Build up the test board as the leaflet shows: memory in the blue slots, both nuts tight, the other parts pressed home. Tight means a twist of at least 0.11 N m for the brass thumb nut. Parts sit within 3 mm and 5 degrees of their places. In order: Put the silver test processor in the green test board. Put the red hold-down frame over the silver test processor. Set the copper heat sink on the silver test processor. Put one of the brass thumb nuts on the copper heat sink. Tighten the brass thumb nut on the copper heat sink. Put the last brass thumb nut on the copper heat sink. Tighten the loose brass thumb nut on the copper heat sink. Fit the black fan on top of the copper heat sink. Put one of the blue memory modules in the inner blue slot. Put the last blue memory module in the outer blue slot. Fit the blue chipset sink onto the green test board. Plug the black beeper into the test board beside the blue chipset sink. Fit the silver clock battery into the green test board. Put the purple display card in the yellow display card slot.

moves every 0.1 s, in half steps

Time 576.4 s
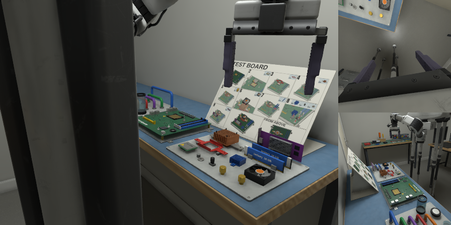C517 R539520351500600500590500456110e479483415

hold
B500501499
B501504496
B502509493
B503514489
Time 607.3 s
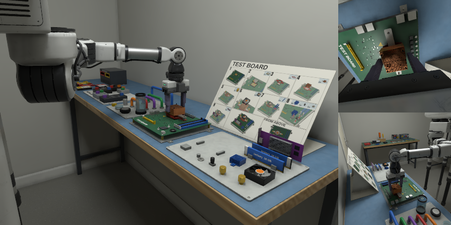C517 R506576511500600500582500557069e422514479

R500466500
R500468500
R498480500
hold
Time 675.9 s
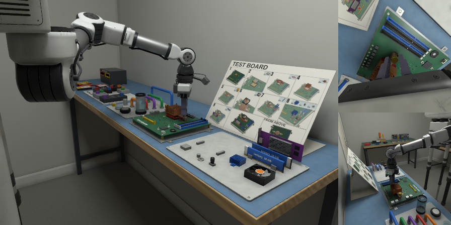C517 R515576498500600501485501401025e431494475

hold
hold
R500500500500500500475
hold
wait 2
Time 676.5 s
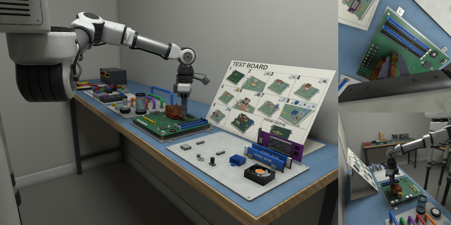C517 R515576498500600501485501401017e431494475

hold
hold
R500500500500512500500
R500500500500534500500
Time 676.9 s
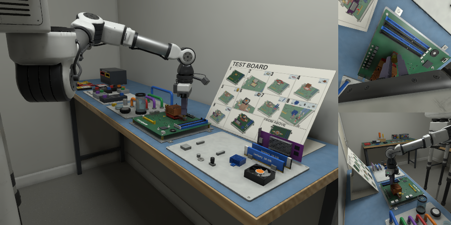C517 R515576498500600501479501402016e431494475

R500500500500562500500
R500500500500588500500
R500500500500604500500
R500500500500608500500
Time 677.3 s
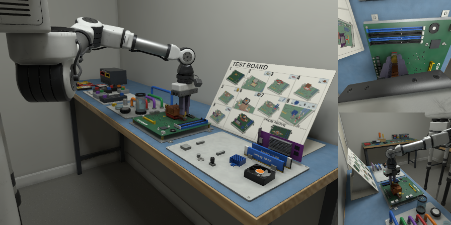C517 R515576498500600501423501436016e430497476

R500500500500608500500
R500500500500610500500
R500500500500610500500
R500500500500610502500
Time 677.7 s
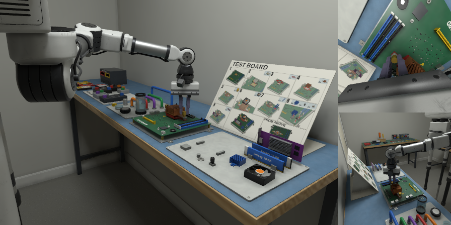C517 R515576498500600501401500512016e429502477

R500498498500610502500
R500498498500610500500
R500498498500610500500
R500498500500610500500
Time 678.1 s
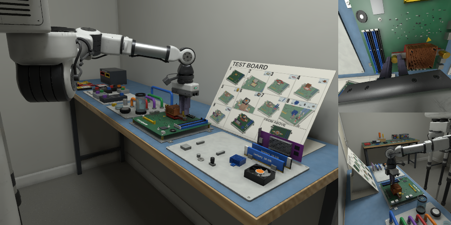C517 R515576498500600500441500581016e428505478

R500498500500608500500
R500498500502608500500
R500498500502610500500
R500498500500610500500
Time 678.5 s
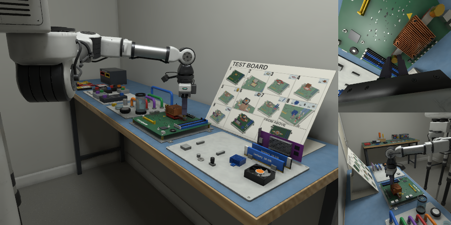C517 R515576498500600501507499600016e428508479

R500498500500610500500
R500498500502610500500
R500498500502610500500
R500498500500608500500
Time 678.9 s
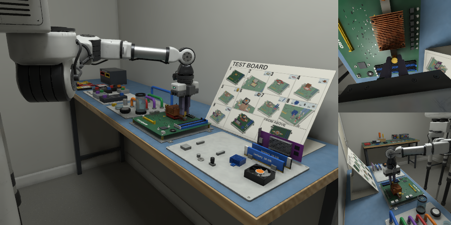C517 R515576498500600500584500555016e427511479

R500498500500608500500
R500498500502610500500
R500498502502610500500
R500498502502610500500
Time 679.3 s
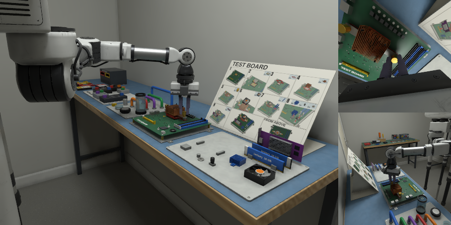C517 R515576498500600500597500477016e427513479

R500498502500610500500
R500498500500610500500
R500498500502596500500
R502498502502576500500
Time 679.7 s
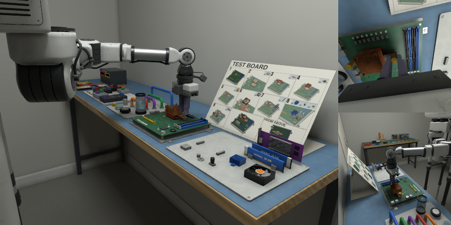C517 R515576498500600501556500417015e427514479

R502498502500548500500
R502498500500522500500
hold
hold
R502498500502498500510
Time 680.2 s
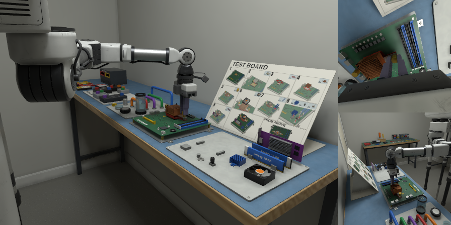C517 R515576498500600501543501410015e427514479

hold
hold
R502498500
hold
R500500500500500500500
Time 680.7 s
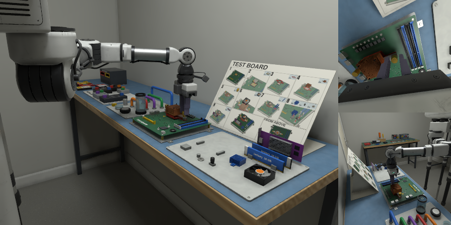C517 R515576498500600501543501410025e427514479

R500500500500496500500
R500500500500476500500
R500500500500454500500
R500502500500426500500
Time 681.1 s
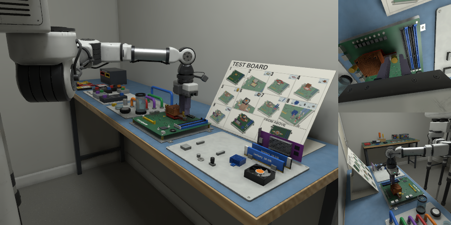C517 R515576498500600501558501418025e427514479

R500502500500402500500e500502500
R500500500500392498500
R500498500500390498500
R498500500500390500500
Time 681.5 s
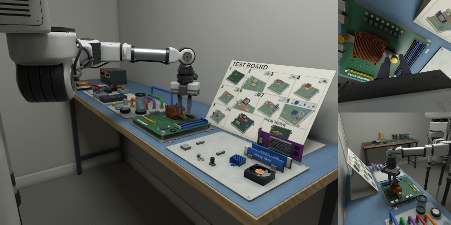C517 R515576498500600501598500481025e427513479

R500500500500392500500
R500500500500392500500
R500500500500390498500
R500500500500390498500
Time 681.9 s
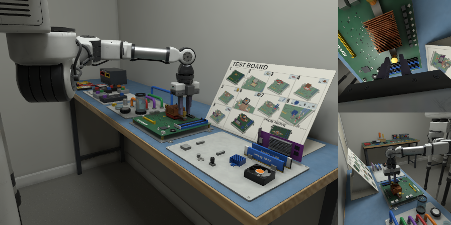C517 R515576498500600501582499558025e427511479

R500500500500390498500
R500500500500390500500
R500500500498390500500
R500500500498392498500
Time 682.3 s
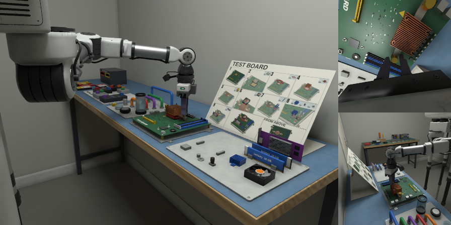C517 R515576498500600501514499599025e428509479

R500500500500392500500
R500500500500390500500
R500500500500390500500
R500500500500390500500
